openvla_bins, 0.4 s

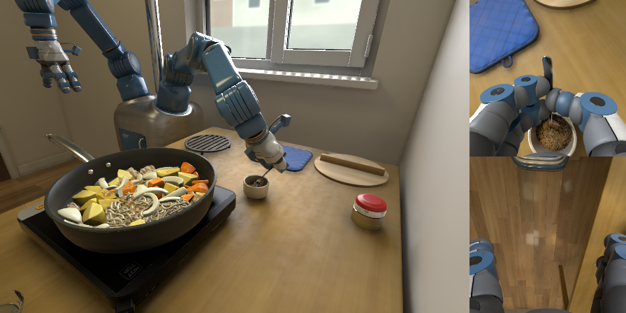R -533 -220 719, -2 91 42, 85 23 -47, 115, tips 0 -72 116, 15 70 117, -15 70 117. L 101 14 623, 44 53 73, 54 49 -68, 0, tips 0 9 108, 15 -8 112, -15 -8 111. Camera 353, 2 -91 -42

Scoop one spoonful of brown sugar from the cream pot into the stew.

128 128 128 128 128 128 255 128 128 128 128 128 128 128 128 128 128 133 131 117 119 148 0 128 128 128 128 128 128 128 128 128
